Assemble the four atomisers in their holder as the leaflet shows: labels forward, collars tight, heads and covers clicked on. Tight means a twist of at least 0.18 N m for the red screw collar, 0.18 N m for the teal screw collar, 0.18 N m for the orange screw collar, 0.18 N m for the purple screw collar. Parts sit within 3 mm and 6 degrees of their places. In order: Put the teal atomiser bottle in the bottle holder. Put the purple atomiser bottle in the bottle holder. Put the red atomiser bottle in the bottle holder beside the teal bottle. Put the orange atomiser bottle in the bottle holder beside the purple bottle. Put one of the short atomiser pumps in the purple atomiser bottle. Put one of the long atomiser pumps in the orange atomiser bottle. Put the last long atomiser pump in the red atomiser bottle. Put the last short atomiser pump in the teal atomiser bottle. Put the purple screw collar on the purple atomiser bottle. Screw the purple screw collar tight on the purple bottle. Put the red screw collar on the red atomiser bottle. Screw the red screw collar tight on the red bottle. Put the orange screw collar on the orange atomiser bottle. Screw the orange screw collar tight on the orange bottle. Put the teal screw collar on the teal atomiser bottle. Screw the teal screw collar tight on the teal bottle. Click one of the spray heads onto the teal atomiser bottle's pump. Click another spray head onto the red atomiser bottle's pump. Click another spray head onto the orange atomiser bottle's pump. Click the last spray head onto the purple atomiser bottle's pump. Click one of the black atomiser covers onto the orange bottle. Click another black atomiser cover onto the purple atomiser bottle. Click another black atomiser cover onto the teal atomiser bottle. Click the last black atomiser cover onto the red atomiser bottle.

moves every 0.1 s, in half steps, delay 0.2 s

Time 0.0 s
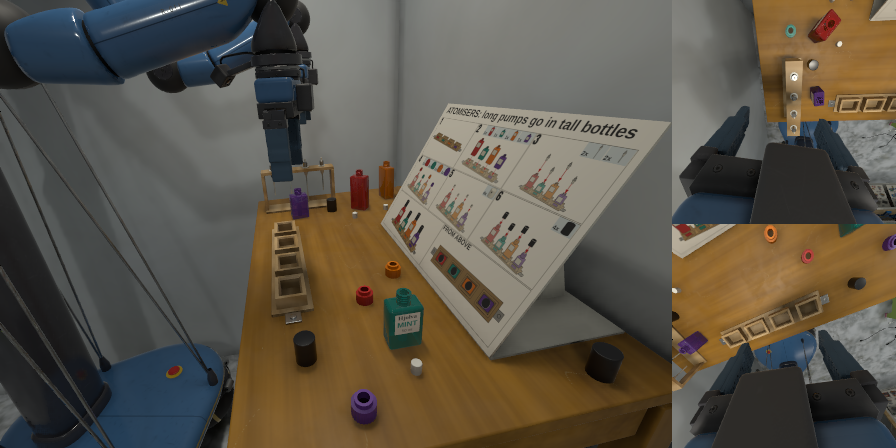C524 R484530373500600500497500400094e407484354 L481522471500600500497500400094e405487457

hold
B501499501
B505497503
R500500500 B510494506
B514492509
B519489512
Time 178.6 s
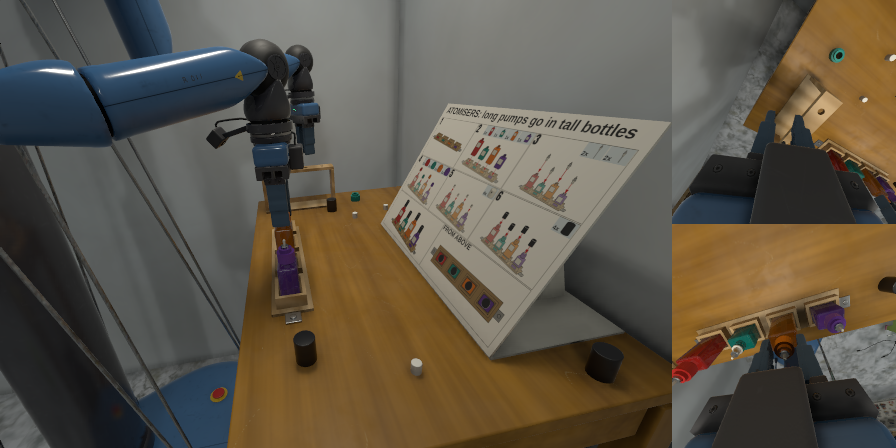C524 R478552376500600500510500400035e421497319 L480544478500600500555500417026e414496435

R500498500500500500484
hold
R500500500
hold
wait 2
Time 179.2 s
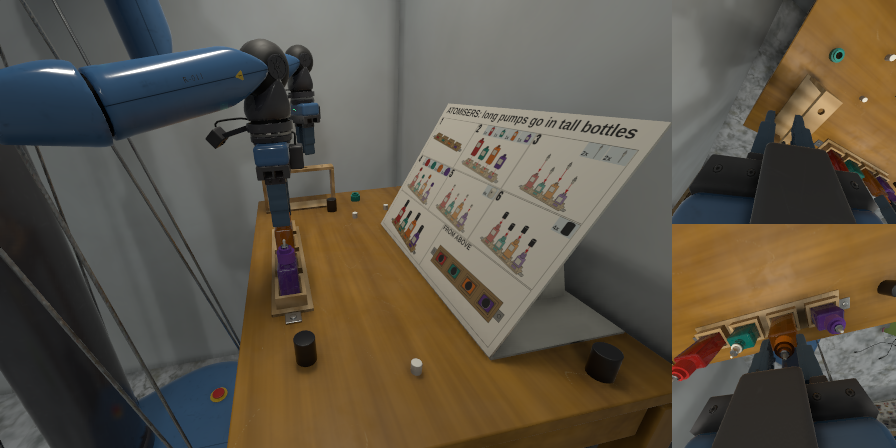C524 R478552376500600500511500401035e421497319 L480544478500600500555500417026e414496435

R500500500500506500500
R500500500500534500500
R500500500500566500490
R500500500502592499500
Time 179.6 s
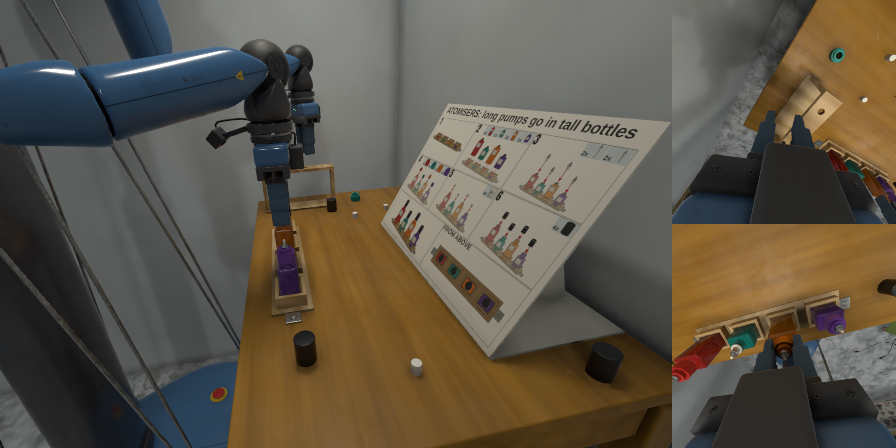C524 R478552376500600500509500400026e421497319 L480544478500600500555500417026e414496435

R500500500502604499500
R500500500500598500500
R500500500500582500500
R500500500500552500500
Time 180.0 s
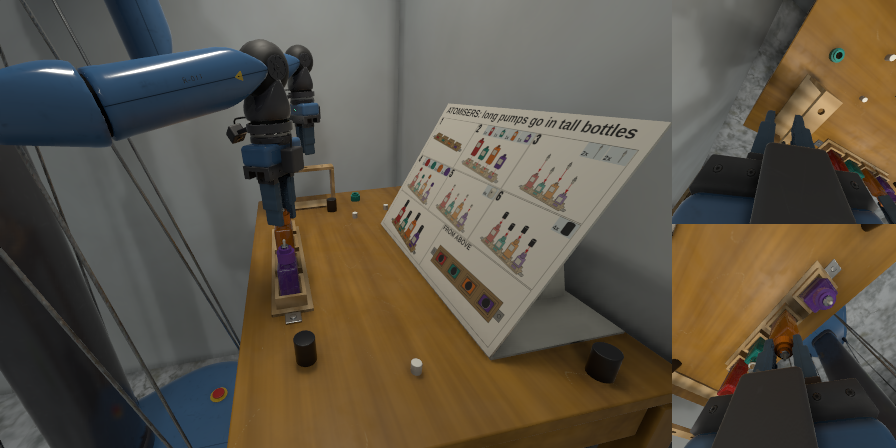C524 R478552376500600500447500415026e421497319 L480544478500600500555500417026e414496435

R500500500500524500500
R500500500500510500500
R500500500500508500500
R500500500500510500500
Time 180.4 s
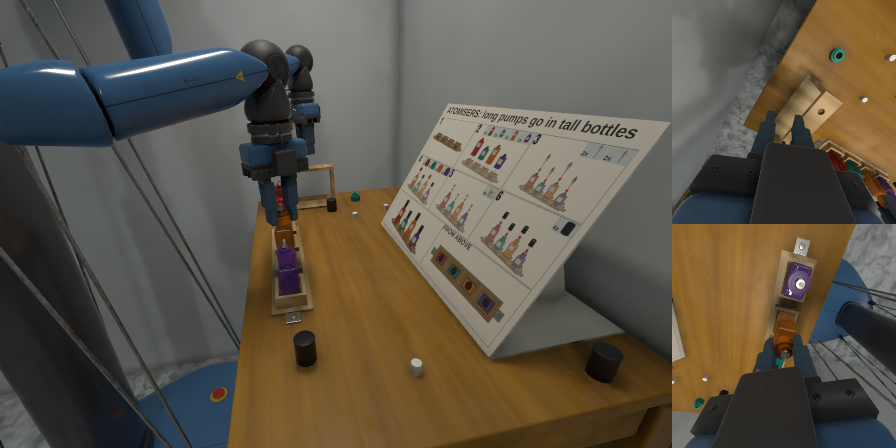C524 R478552376500600500418500443026e421497319 L480544478500600500555500417026e414496435

R500500500500512500500
R500500500500518500500
R500500500502524499500
R500500500502528499500
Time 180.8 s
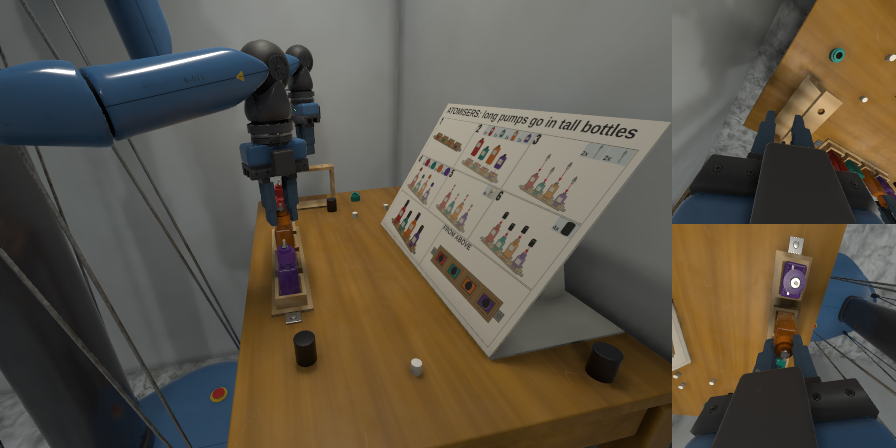C524 R478552376500600500413500451026e421497319 L480544478500600500555500417026e414496435

R500500500500528500500
R500500500500528500500
R500500500500528500500
R500500500500522500500
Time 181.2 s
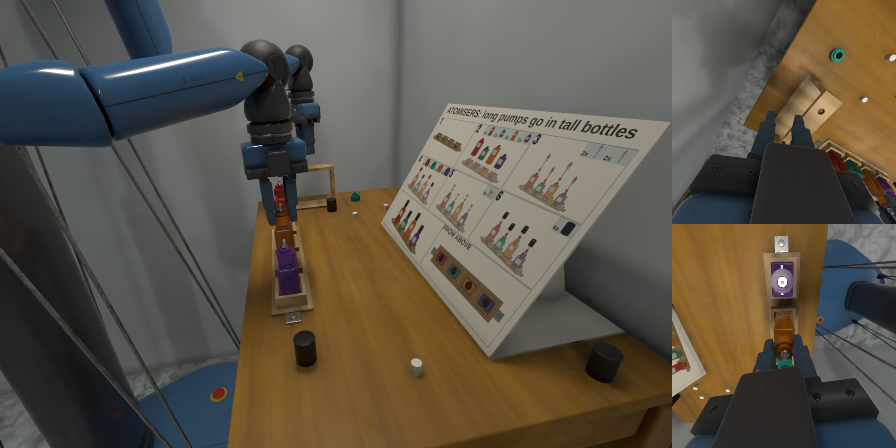C524 R478552376500600500405500469026e421497319 L480544478500600500555500417026e414496435

R500500500500514500500
R500500500500510500500
R500500500500498500500
R500500500500494500500
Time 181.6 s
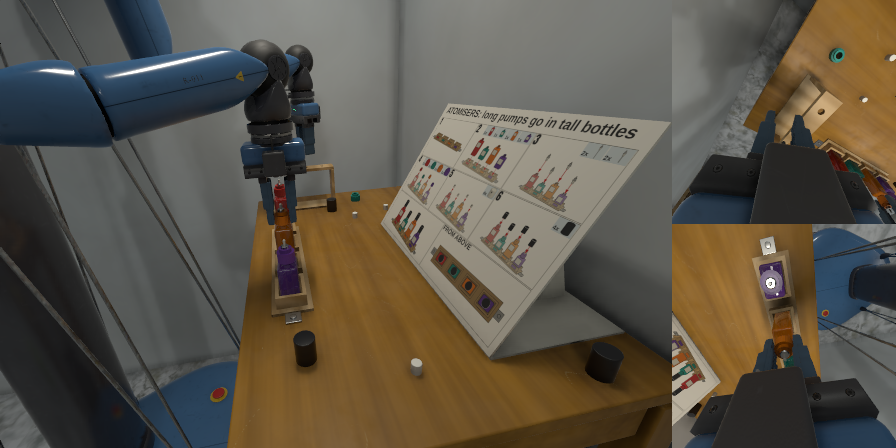C524 R478552376500600500401500484026e421497319 L480544478500600500555500417026e414496435

hold
hold
hold
R500500500500524500500
R500500500500548500500
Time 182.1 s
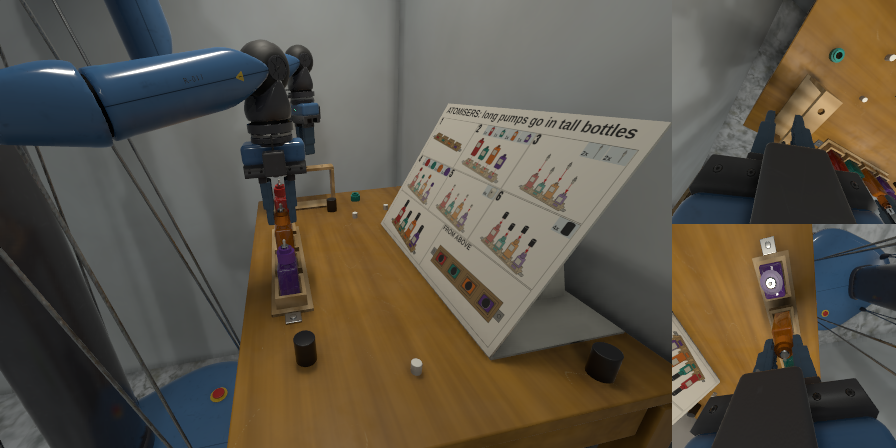C524 R478552376500600500402500483026e421497319 L480544478500600500555500417026e414496435

R500500500500558500500
R500500500500562500500
R499500498500560500500
R499500498500556500500
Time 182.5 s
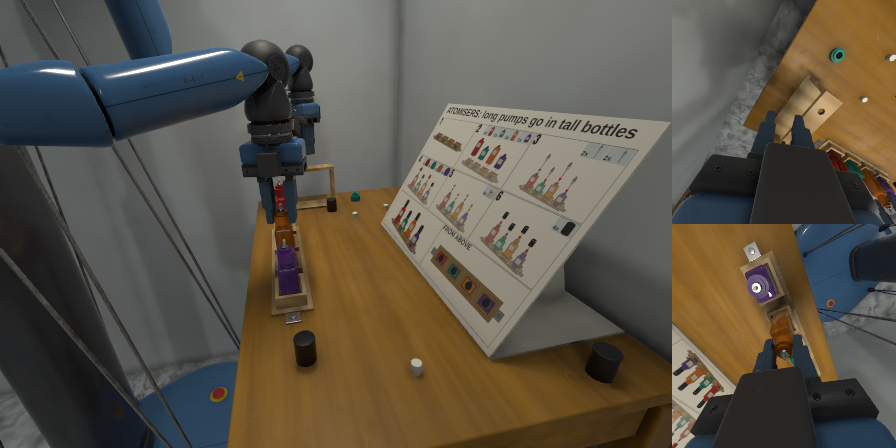C524 R478552376500600500401500510026e421497319 L480544478500600500555500417026e414496435

R500500500500536500500
hold
hold
R500500500500502500515 L500500500500500500515
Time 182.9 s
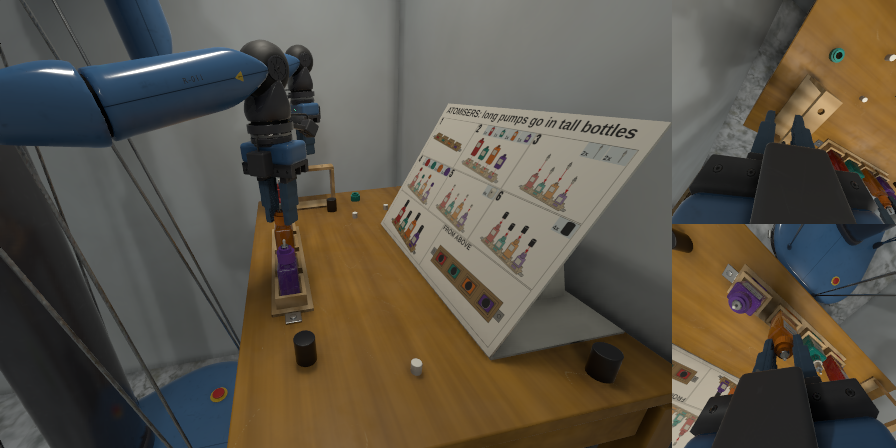C524 R478552376500600500411500546026e421497319 L480544478500600500555500417026e414496435

hold
hold
hold
hold
hold
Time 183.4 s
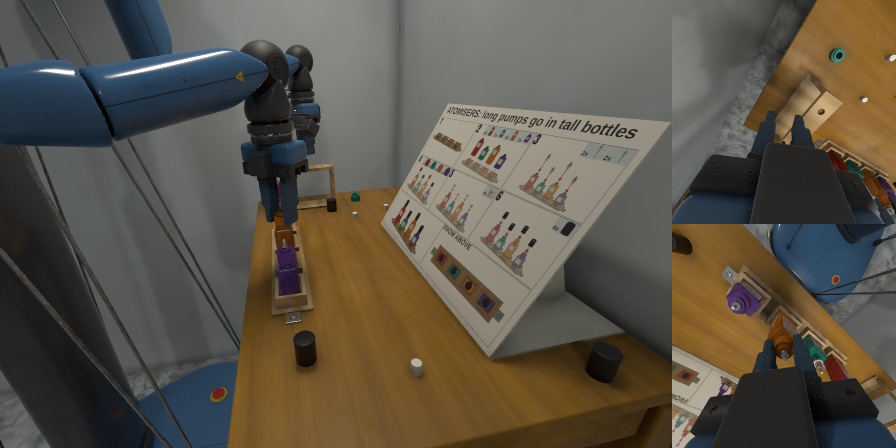C524 R478552376500600500411500546034e421497319 L480544478500600500555500417030e414496435

R500496500 L503498500
R500478500 L520498497
R500460497500496500500 L545500493500498500500
R506454488500486500500 L570502492500492500500
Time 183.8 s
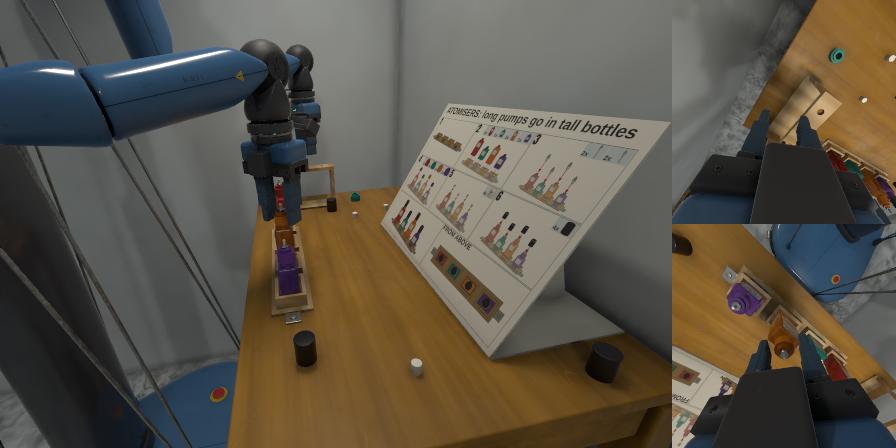C524 R478552376500600500412500547041e421497319 L480544478500600500555500417041e414496435

R512454476500476500500 L587506491500490500500
R523466457500464500500 L588518490500488500500
R535480440500454500500 L581536491500488500500
R544494429500444500500 L567558486499486498500
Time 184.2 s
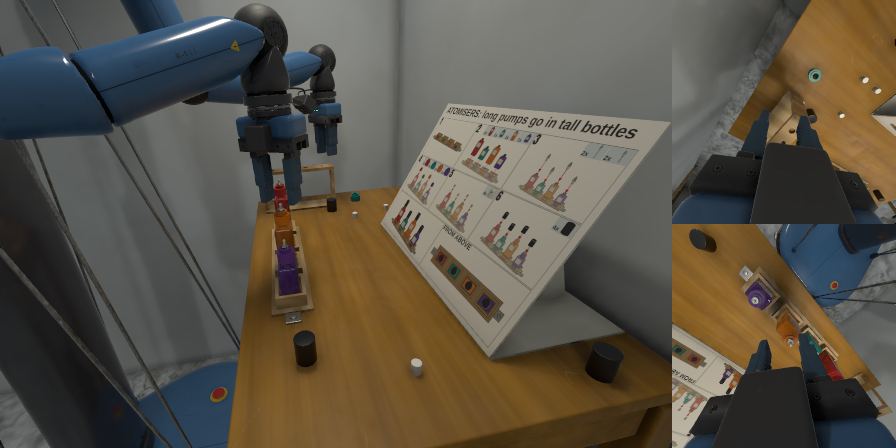C524 R480542372500600501406500534041e421497319 L497545476500600500560500420041e425494439

R550506424497434500500 L553574484500486497500
R554518426497428500500 L536576485502488499500
R556526432499426498500 L523572487502492499500
R557530436499424498500 L511558494499494498500
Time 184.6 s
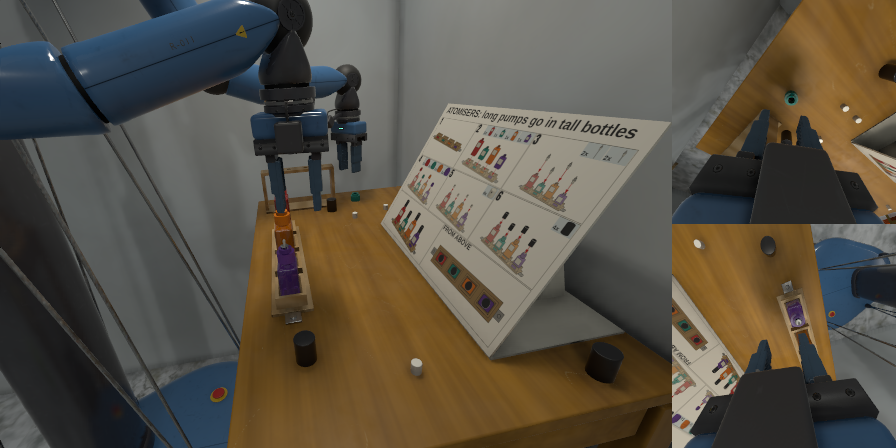C524 R490541356500600500401500489041e420497320 L511559473500600500568500427041e437489442

R556534439499424498500 L502540499
R555538440499424498500 L500520500
R556538442499424498500 L500504500502500499500
R556542442499426498500
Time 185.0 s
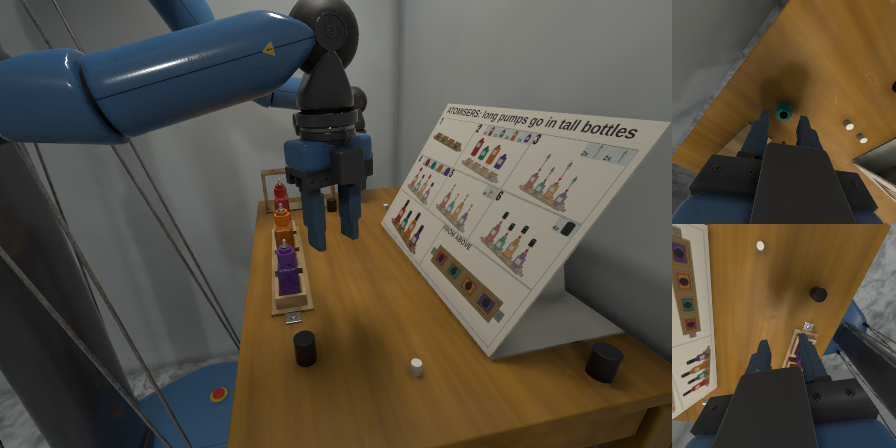C524 R502548342500600501423500436041e424497322 L513570472500600499571500429041e443487444

R555544440499428498500
R555548440499430498500
R553550441499436498500
R545550450499448498500
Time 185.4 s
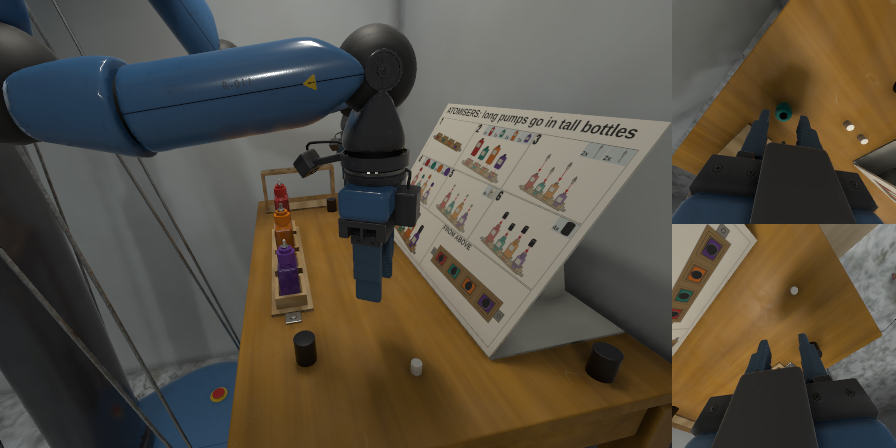C524 R514558329500600501469501405041e433496323 L513570472500600500571500429041e443487443

R532548463499460498500
R519542478499474498500
R508532491499488498500
R502516499499494498500
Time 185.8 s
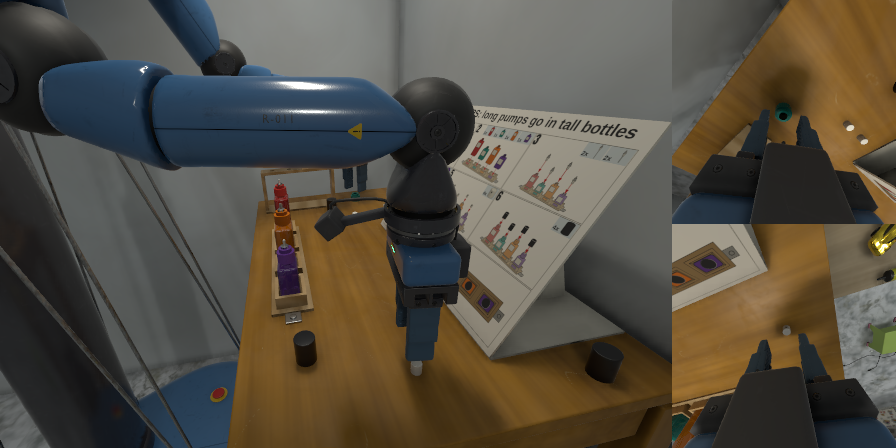C524 R523569319500600501505501400041e444494321 L514570472500600500571500429041e443487443

R500504500
hold
L500500500
L500504500
L500518500
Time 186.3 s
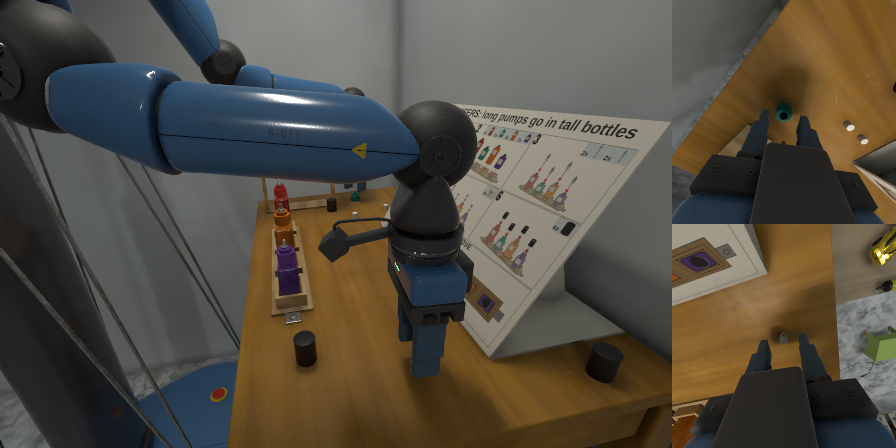C524 R523572318500600500509500400041e446494321 L513570472500600500571500429041e443487443

L498534501
L498536501
L501526502
L500512500
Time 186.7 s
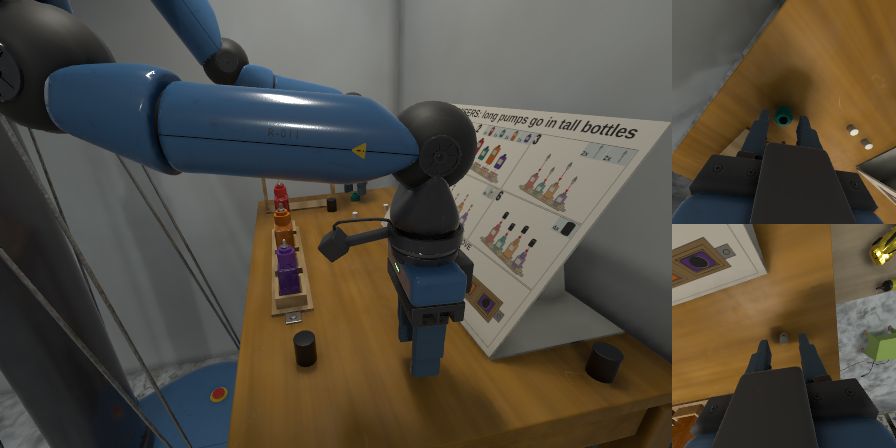C524 R523572318500600500509500400041e445494321 L513574472500600500571500429041e444486444

L499504498
hold
L500498500
hold
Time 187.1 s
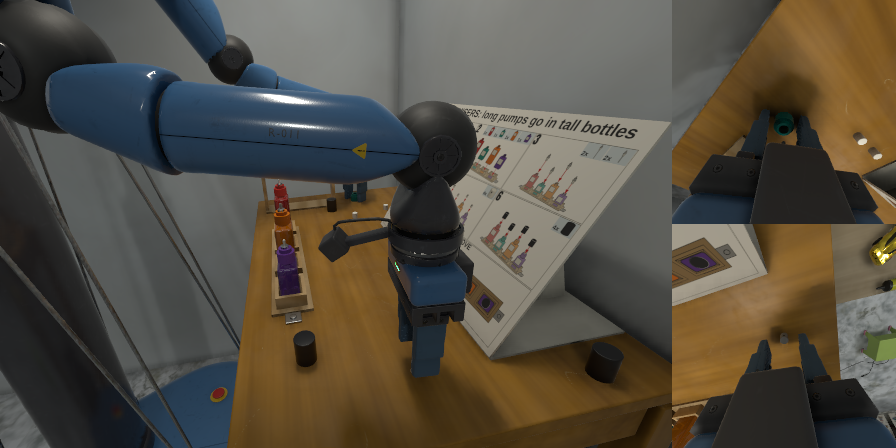C524 R523572318500600500509500400041e445494321 L513578472500600500571500429041e446484445

hold
L500500500500500500460
hold
hold
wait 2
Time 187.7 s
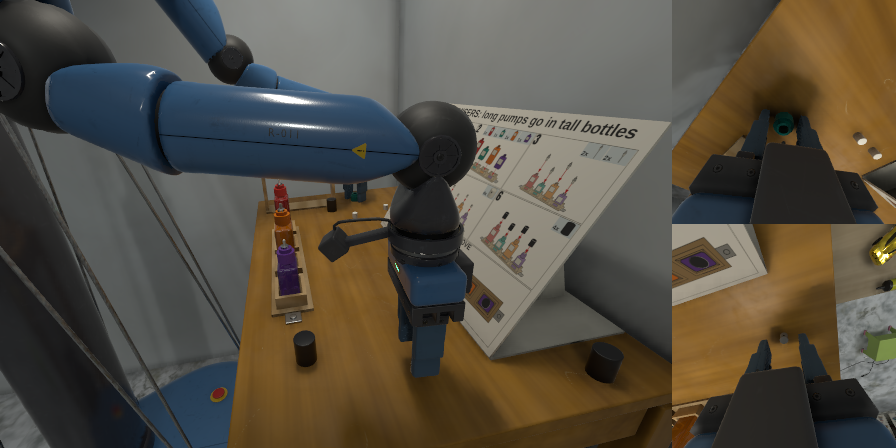C524 R523572318500600500509500400041e445494321 L513578472500600500571500429041e446484445

hold
hold
hold
L500488500500498500500
L499468498500494500500
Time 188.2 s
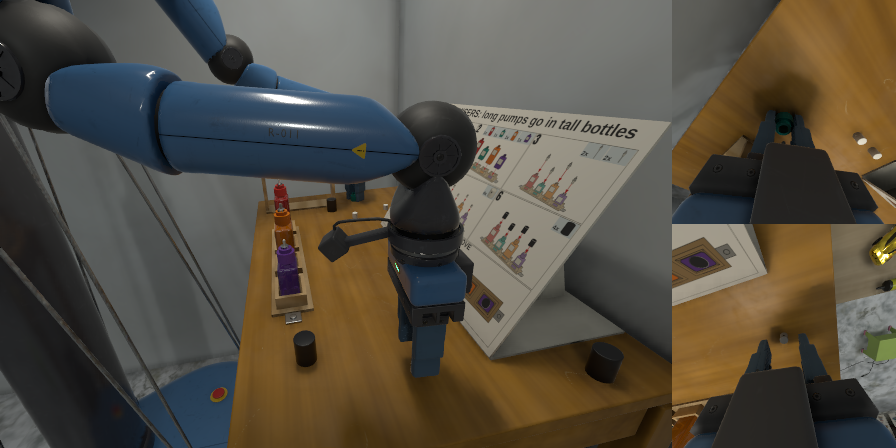C524 R523572318500600500509500400041e445494321 L513578472500600500571500429026e446484445

L499452488500488500500
L499444473500480500500
L496444452500472500500
L492450430498462501500
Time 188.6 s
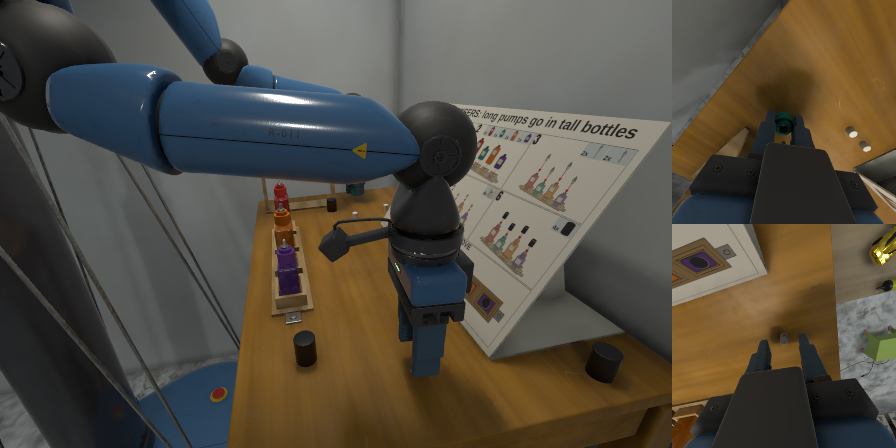C524 R523572318500600500509500400041e446494321 L514572471501600500574500433025e443487443

L484456414498454501500
L471460406500448500500
L458462406500442500500
L450464409498440501500
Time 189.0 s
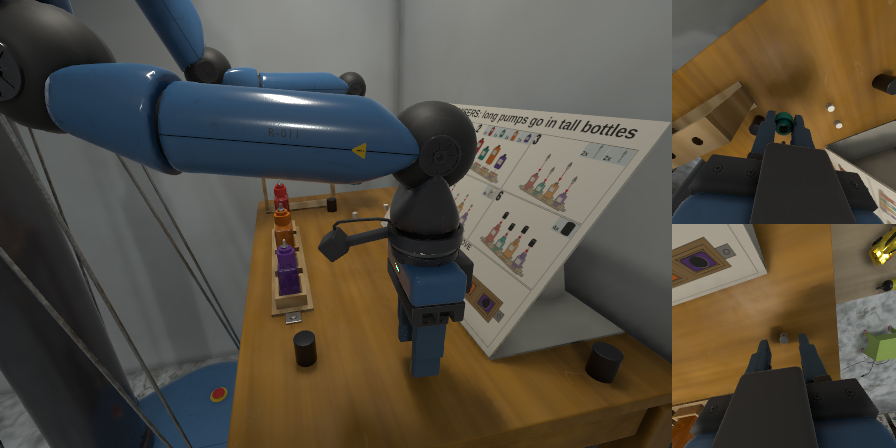C524 R523572318500600500509500400041e445494321 L512560457500600500590500456025e435491436

L446466413498440501500
L441468417498438501500
L441468417498438501500
L440470415498438501500
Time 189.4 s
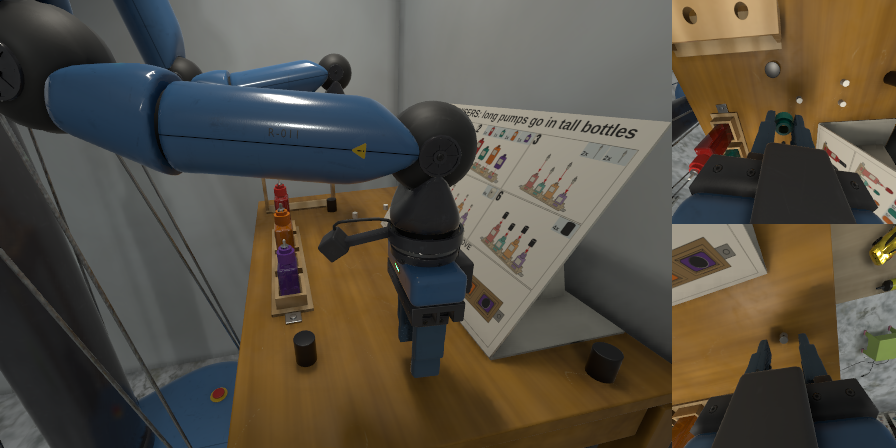C524 R523572318500600500509500400041e446494321 L501552437500600501600500499025e421495430

L439472414498440501500
L440474412500444500500
L443480413500448500500
L449488418497454500500
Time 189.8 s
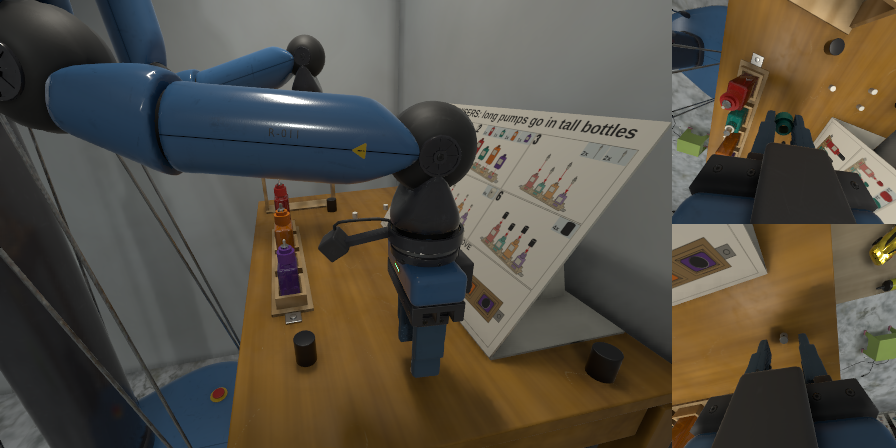C524 R523572318500600500509500400041e446494321 L488545419500600501590500544025e409496427

L459500428497464500500
L468512442498474501500
L478524461498482501500
L491530482498488501500
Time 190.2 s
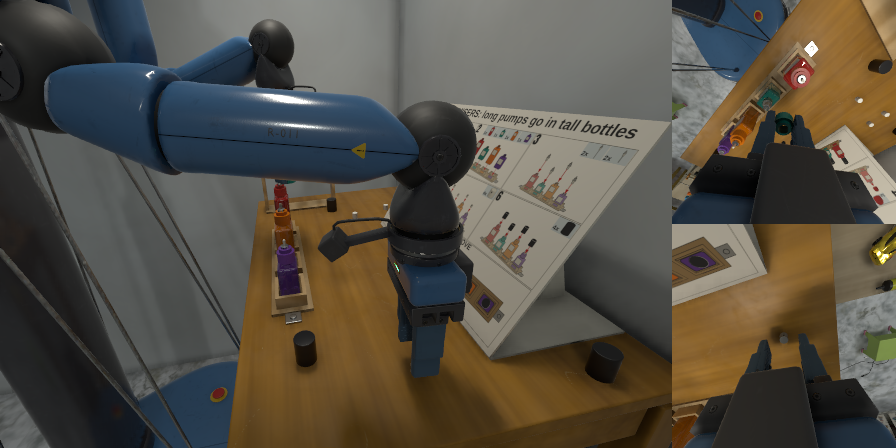C524 R523572318500600500509500400041e446494321 L477542401501600501570499571025e403497429

L498524494
L499512498
hold
hold
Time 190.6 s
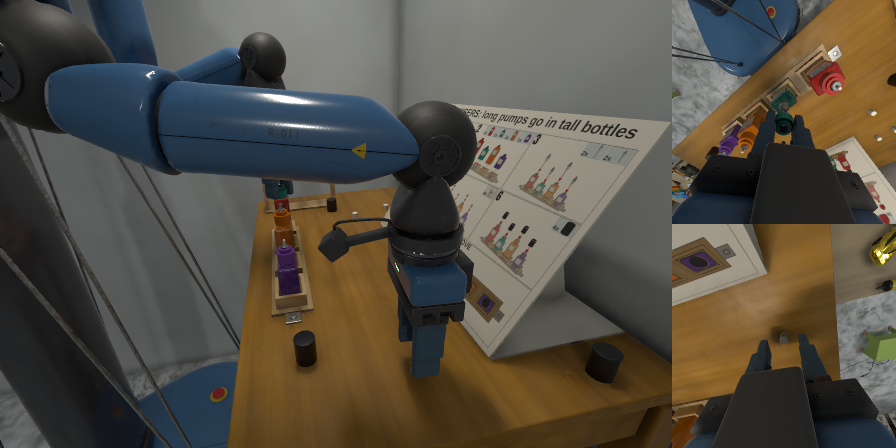C524 R523572318500600500509500400041e445494321 L474548396500600500563500578025e402497429

hold
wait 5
L500512500
L500524500
L501530502
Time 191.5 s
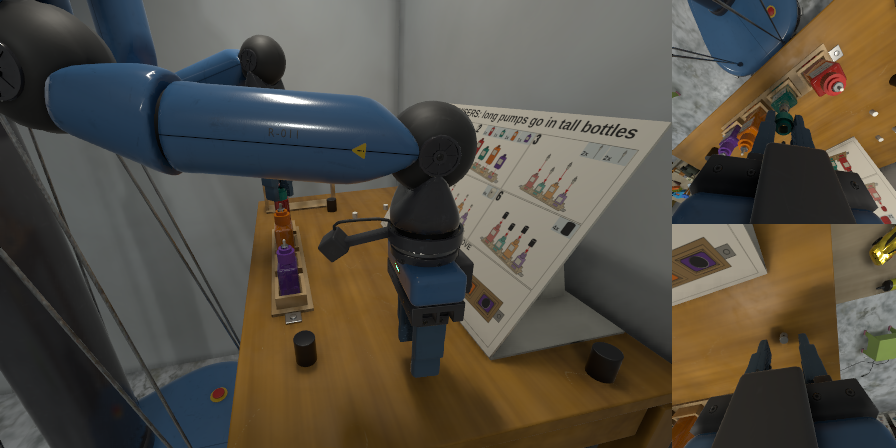C524 R523572318500600500509500400041e445494321 L474548396500600500563500578025e402497429

L498530501
L500524500
L500516500
L500510500
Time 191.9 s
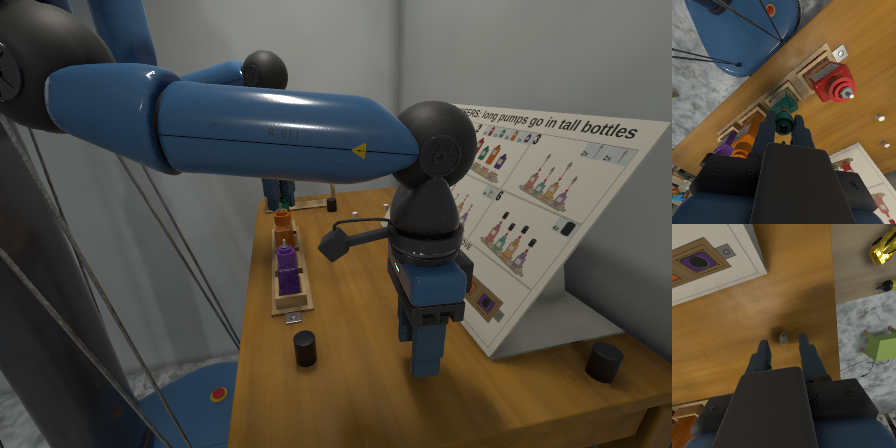C524 R523572318500600500509500400041e445494321 L474554396500600500563500578025e402497429

L499506498
L499504498
L500504500
hold
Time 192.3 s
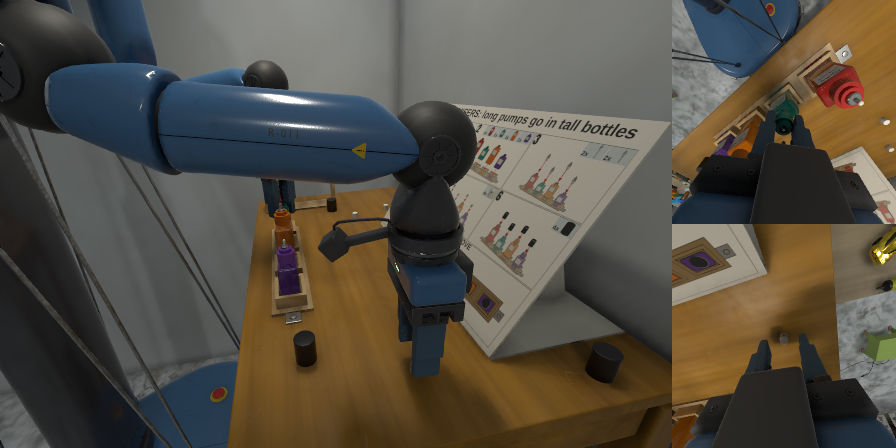C524 R523572318500600500509500400041e445494321 L474557396500600500563500578025e402497429

hold
L500502500500534500500
L500502500500570500500
L500502500500592500500
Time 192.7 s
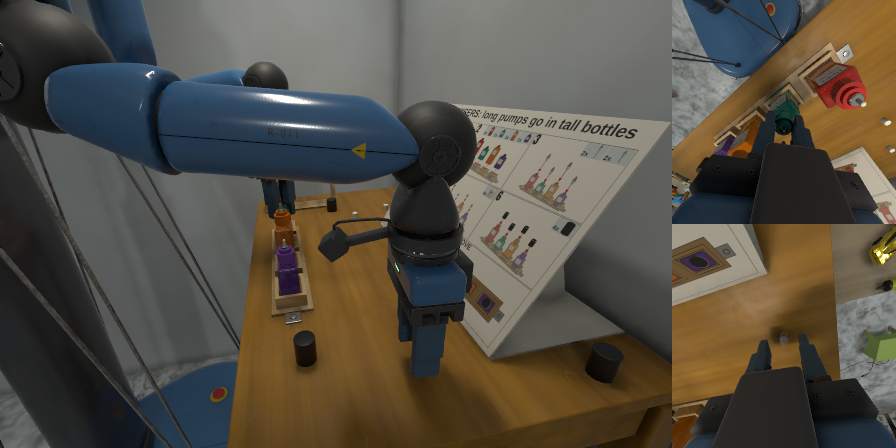C524 R523572318500600500509500400041e445494321 L474558396500600500563500578025e402497429

L500502500500608500500
L500502500500614500500
L500502500500614500500
L500502500500614500500
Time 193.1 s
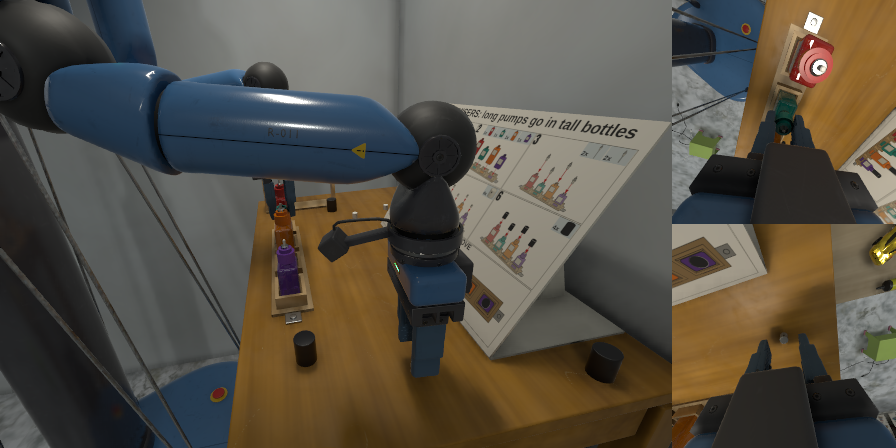C524 R523572318500600500509500400041e445494321 L474558395500600500597500523025e402497429

L498502501500614500500
L498502501500616500500
L497502500500614500500
L499502498500614500500
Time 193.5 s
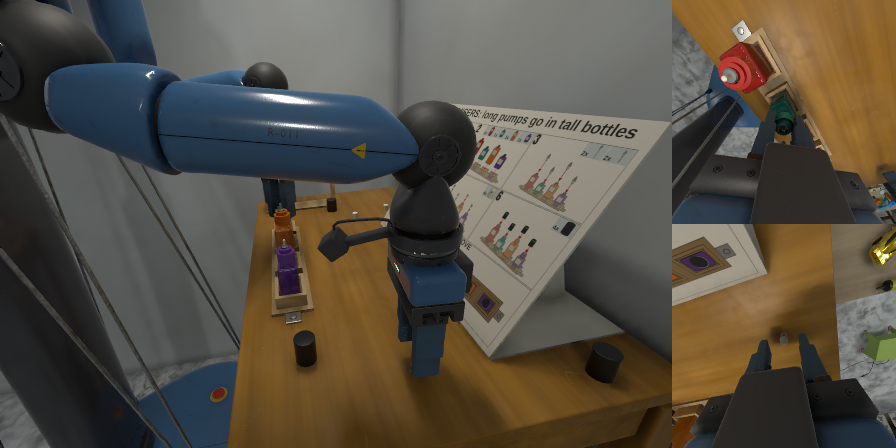C524 R523572318500600500509500400041e445494321 L474558395500600500580500440025e402497429

L500502500500614500500
L498502501500614500500
L498502501500616500500
L498502501501614502500
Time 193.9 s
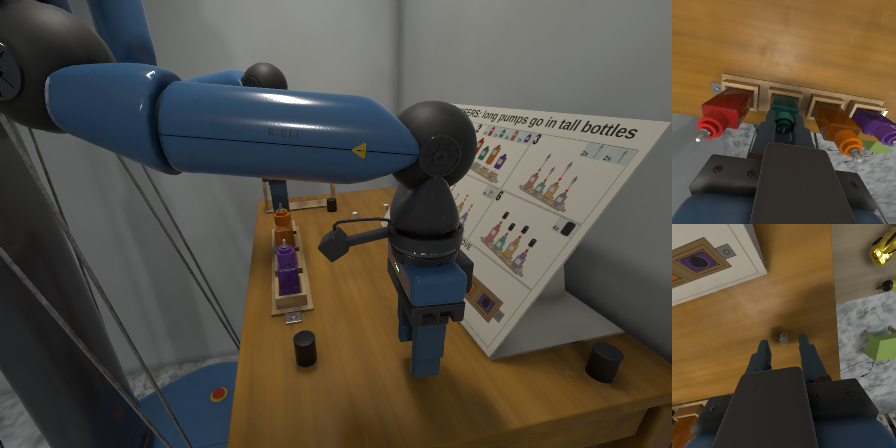C524 R523572318500600500509500400041e446494321 L474558395501600500506500400025e401497429

L500502500501614502500
L498502501500614500500
L498502501500614500500
L498502501500614500500
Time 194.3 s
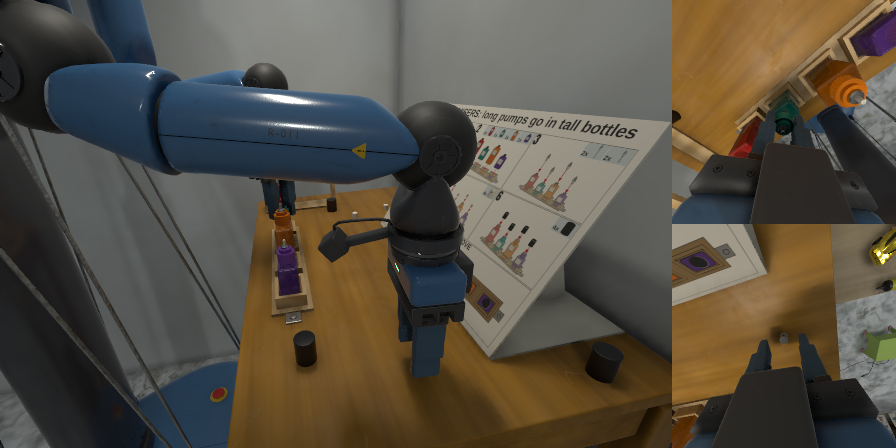C524 R523572318500600500509500400041e445494321 L474558396500600500427500432025e402497429

L498502501500614500500
L498502501501612502500
L500502500501614502500
L500502500500614500500
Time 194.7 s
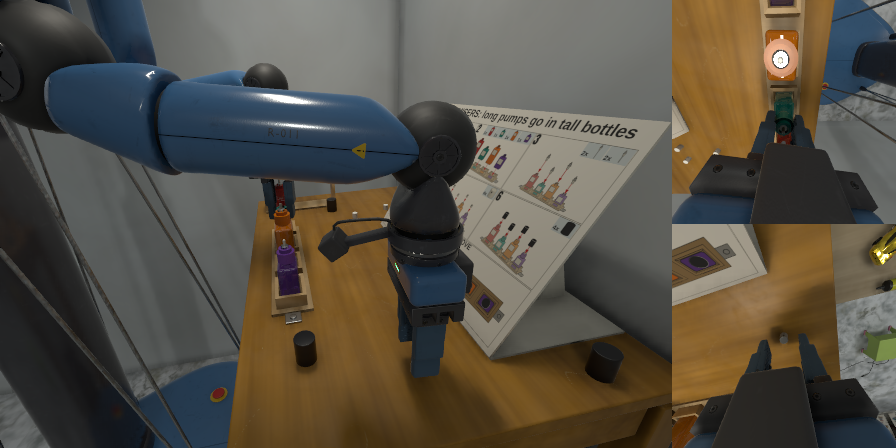C524 R523572318500600500509500400041e445494321 L474558396500600499401500513025e401497429

L498502501500614500500
L498502501500614500500
L500502500500612500500
L500502500500600500500
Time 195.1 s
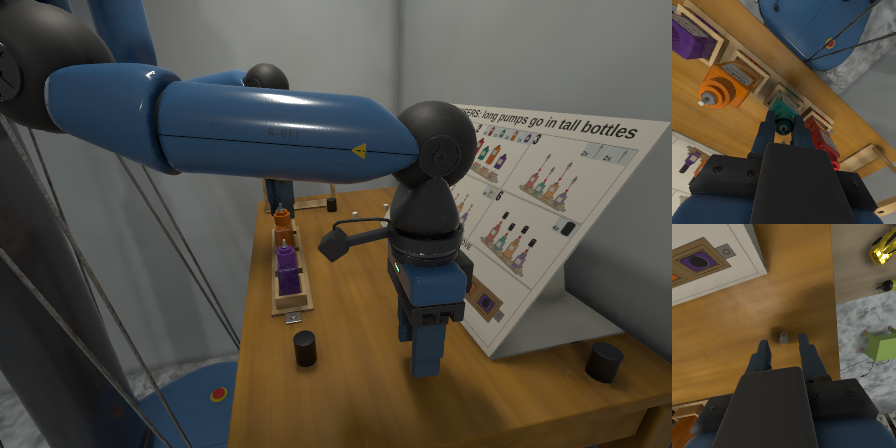C524 R523572318500600500509500400041e445494321 L474558396500600500437500578025e402497429

L500502500500580500500
L498502501500546500500
hold
L500500500500502500500
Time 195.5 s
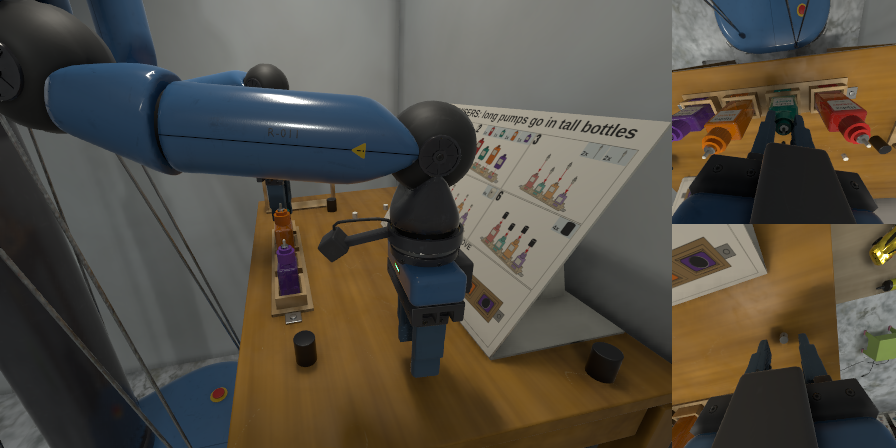C524 R523572318500600500509500400041e445494321 L474558396500600500517500598025e402497429

hold
L500500500500500500510
hold
hold
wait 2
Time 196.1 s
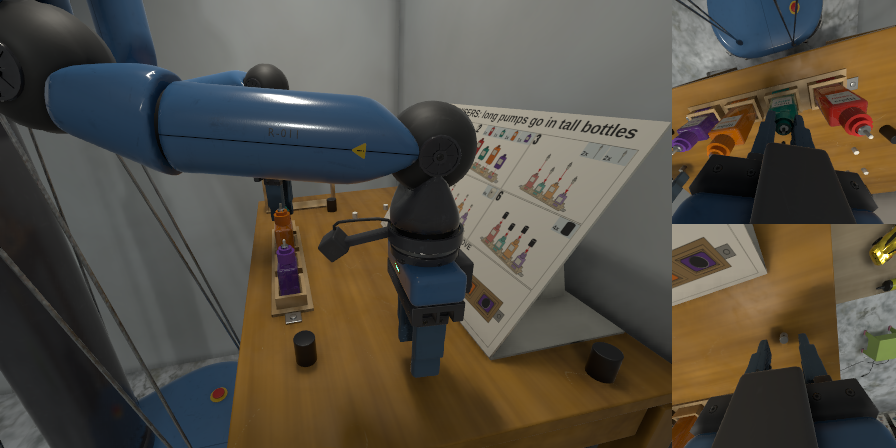C524 R523572318500600500509500400041e445494321 L474558396500600500525500597025e402497429

hold
L500500500500494500500
L500500500500468500500
L500500500500438500500
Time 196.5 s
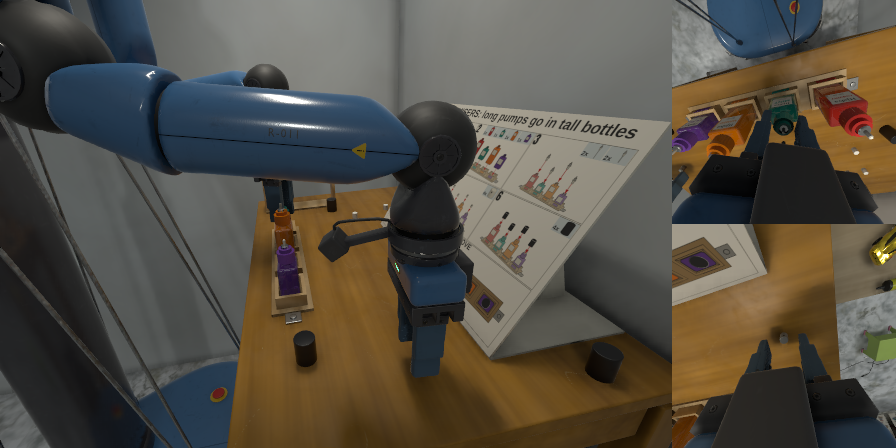C524 R523572318500600500509500400041e445494321 L474558396500600500524500597035e402497429

L500500500500414500500
L500500500500400500500
L500498500500394500500
L500498500500394500500
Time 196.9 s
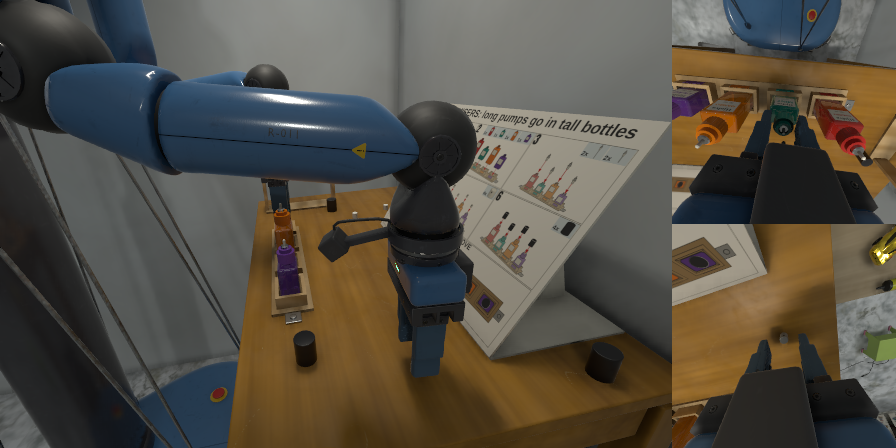C524 R523572318500600500509500400041e445494321 L474559396500600500482500598035e402497429

L498500501500394500500
L497500500500392500500
L499500498500392500500
L500500500501394502500
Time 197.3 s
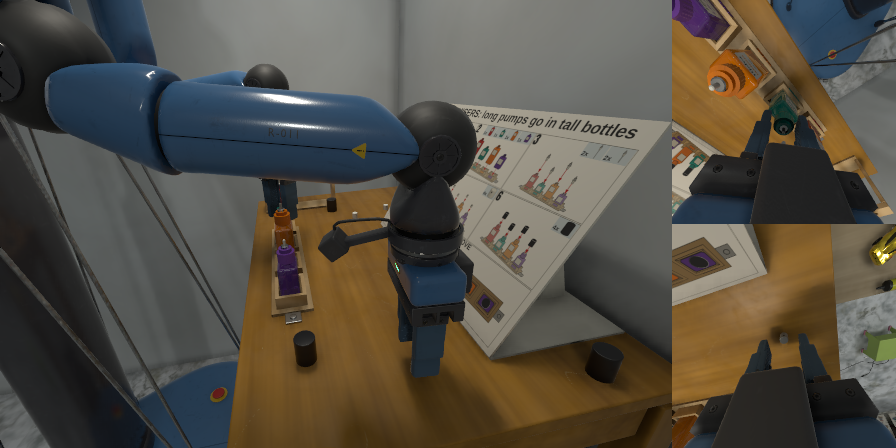C524 R523572318500600500509500400041e445494321 L474559396500600500416500554035e402497429

L500498500501394502500
L500498500500394500500
L500500500500394500500
L500500500500394500500
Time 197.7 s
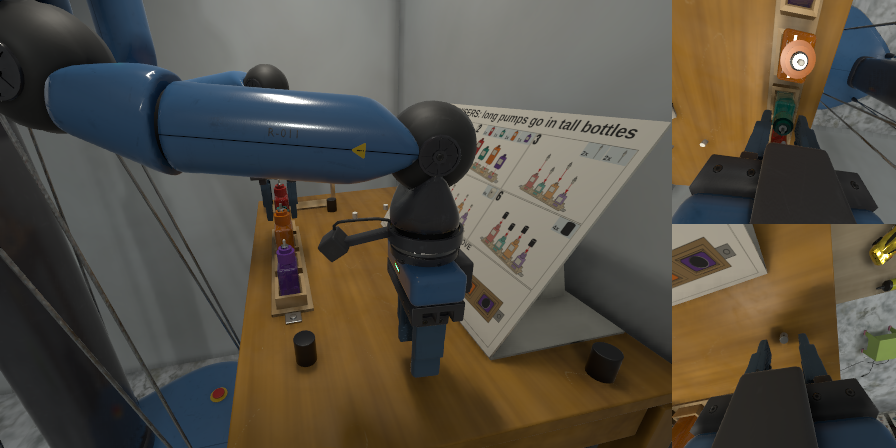C524 R523572318500600500509500400041e445494321 L474558396500600500403500475035e402497429

L500498500500394500500
L500500500500392500500
L500500500500392500500
L500500500500394500500
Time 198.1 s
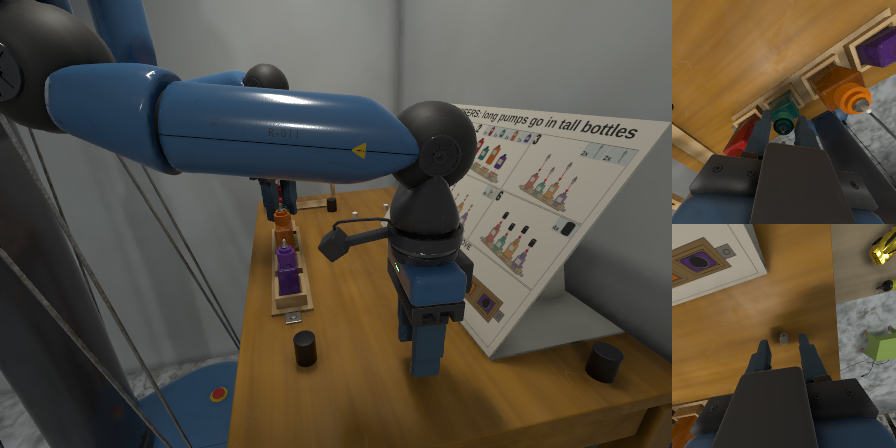C524 R523572318500600500509500400041e445494321 L474558396500600500452500412035e402497429

L500498500500394500500
L500498500500394500500
L500500500500394500500
L500500500500394500500
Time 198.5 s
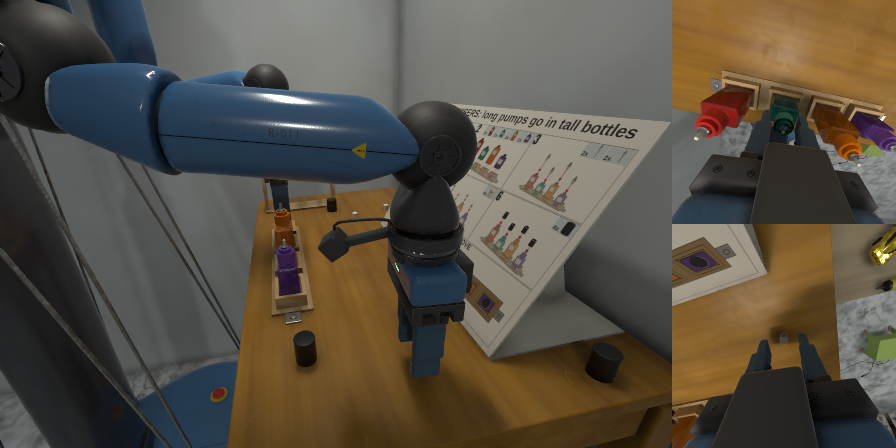C524 R523572318500600500509500400041e445494321 L474558396500600500531500405035e402497429

L500500500500394500500
L500498500500394500500
L500498500500392500500
L500500500500392500500
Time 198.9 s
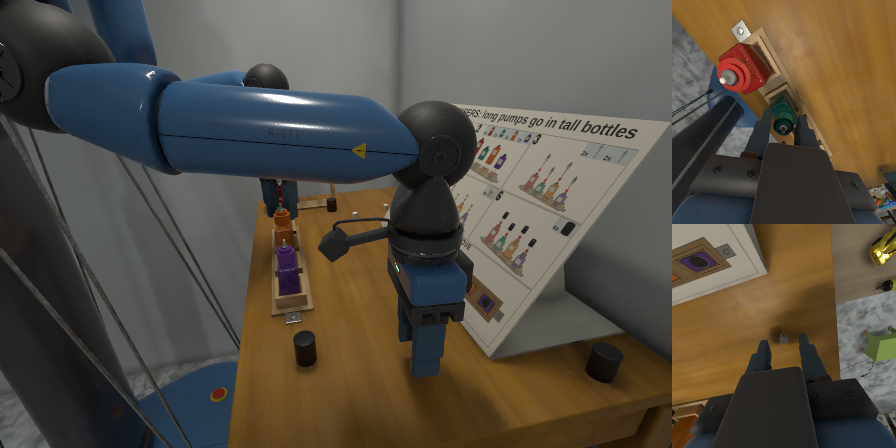C524 R523572318500600500509500400041e445494321 L474558396500600500591500458035e402497429

L500500500500394500500
L500500500500396500500
L499500498500406500500
L497500500502424499500
